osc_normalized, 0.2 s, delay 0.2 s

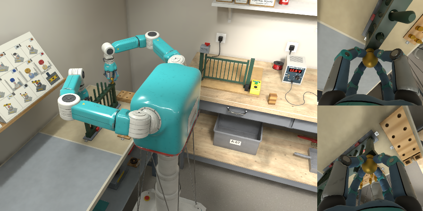R 495 -293 224, 1 0 -100, -99 -12 -1, 22, tips 0 -18 123, 17 0 123, 0 18 122, -19 0 123. L 494 42 224, 0 0 -100, -28 -96 0, 22, tips 0 19 122, 18 0 122, 0 -17 123, -17 0 123. Base. Camera -338 1038 1132, 29 -75 -59, -94 -35 -1

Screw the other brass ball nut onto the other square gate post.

[-0.006, 0.001, 0.000, 0.004, 0.011, -0.577, 0.89, 0.000, 0.000, 0.000, 0.000, 0.000, 0.000, 0.000, 0.000, 0.000, 0.000, 0.000, 0.000, -0.001, 0.001, -0.006, -0.004, 0.000, -0.578, 0.88, 0.000, 0.000, 0.000, 0.000, 0.000, 0.000, 0.000, 0.000, 0.000, 0.000, 0.000, 0.000, 0.000, 0.000, 0.000]
